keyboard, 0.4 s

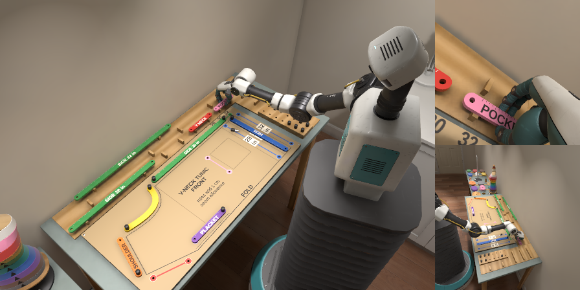R 32 1224 1375, -3 100 2, -77 -4 64, 19, tips 15 30 124, 24 64 126, 6 64 125, -10 40 61, -21 40 56. Base. Camera 1248, 0 75 66, 100 0 0

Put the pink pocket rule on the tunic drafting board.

> r16 s1 x15 thumb -1 0 1 index -1 -1 1 ring 0 1 -4 little 0 1 -2
